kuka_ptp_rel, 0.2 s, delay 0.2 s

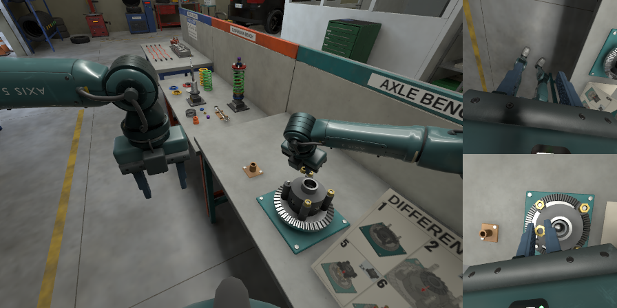R joints 85 33 -99 88 -121 85 -73, 569 -225 186, 32 -34 -88, -74 -67 -1, 16. L joints 111 40 -103 117 -75 84 -85, 386 133 310, 0 0 -100, 36 -93 0, 58. Torso joints 503. Base. Camera 115 0 621, 77 0 -64, 0 -100 0

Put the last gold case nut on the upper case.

R: PTP_REL {A1 -1.05, A2 -1.22, A3 -0.58, A4 -0.97, A5 -0.80, A6 -0.49, A7 0.94}
R: GRIP(0.0)
L: PTP_REL {A1 0.01, A2 0.20, A3 -0.01, A4 0.15, A5 -0.03, A6 -0.03, A7 -0.05}
